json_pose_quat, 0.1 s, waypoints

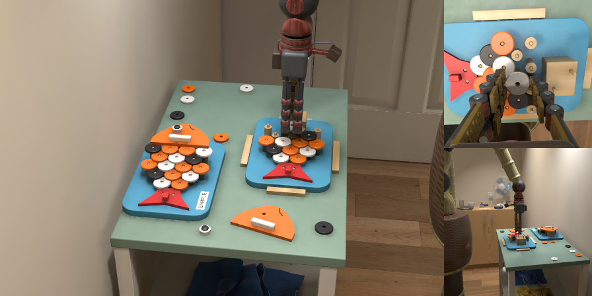R 475 192 868, 1 0 -100, 49 -87 0, 34. Base. Camera -244 1333 1669, 52 -65 -55, -79 -62 -2
{"arm": {"position": [0.475, 0.192, 0.868], "rotation": [0.001, -0.967, -0.256, -0.003], "gripper": 0.034}, "base": [0.000, 0.000, 0.000]}

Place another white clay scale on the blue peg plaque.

{"arm": {"position": [0.473, 0.191, 0.863], "rotation": [0.002, -0.967, -0.256, -0.004], "gripper": 0.029}, "base": [0.001, 0.000, 0.000]}
